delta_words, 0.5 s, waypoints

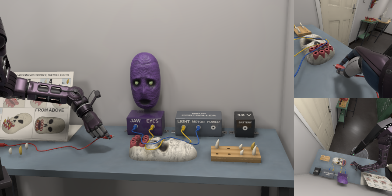R -174 527 1296, 52 84 14, 25 1 -97, 3, tips 13 27 105, 14 48 106, 6 37 57, -9 35 51, -18 33 46. Base. Camera 1390, -1 28 96, 100 5 0

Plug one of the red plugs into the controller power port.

R left 5 up 39 near 28 ccw 30 close 3t501505498i500496498m500500500r500500500l500500500 B500500500
